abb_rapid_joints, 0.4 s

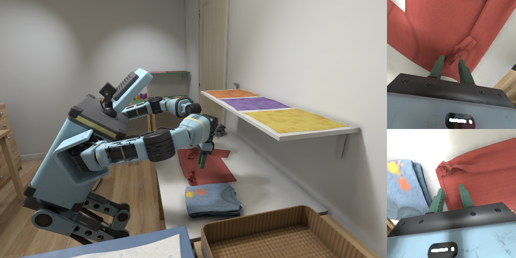R joints 145 35 -105 82 -67 95 -132, 566 -219 95, -16 1 -99, 5 100 1, 35. L joints 138 14 -95 72 102 -90 -28, 600 54 87, 2 -1 -100, -100 -7 -2, 35. Torso joints 273. Base. Camera 317 -1131 598, 21 92 -33, 97 -23 -1
T_ROB_R: MoveAbsJ [144.5,35.1,-104.6,82.5,-67.1,94.7,-131.9], vmax, fine, tool0;
T_ROB_R: g_MoveTo 34.9;
T_ROB_L: MoveAbsJ [138.1,13.8,-95.5,72.5,101.9,-90.1,-27.7], vmax, fine, tool0;
T_ROB_L: g_MoveTo 34.5;
Set_torso [273.5];
Set_base [0.0,0.0,0.0];

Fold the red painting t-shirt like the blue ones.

T_ROB_R: MoveAbsJ [145.4,38.6,-104.3,89.9,-68.1,93.0,-127.7], vmax, fine, tool0;
T_ROB_L: MoveAbsJ [138.5,16.1,-95.3,78.6,99.9,-86.7,-12.1], vmax, fine, tool0;
